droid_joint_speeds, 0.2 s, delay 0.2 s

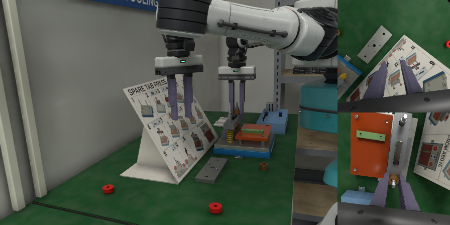R joints 94 13 -95 97 -87 86 -31, 414 1 120, 1 0 -100, 91 42 1, 22. L joints 126 75 -118 122 101 -91 29, 360 340 178, 0 0 -100, 27 96 0, 33. Torso joints 334. Base. Camera -244 907 370, 74 -64 -22, -66 -75 -6

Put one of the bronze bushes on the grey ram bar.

[0.00, 0.00, 0.00, 0.00, 0.00, 0.00, 0.04, 0.73, 0.00, 0.00, 0.00, 0.00, 0.00, 0.00, 0.00, 0.74, 0.000, 0.000, 0.000, 0.00]
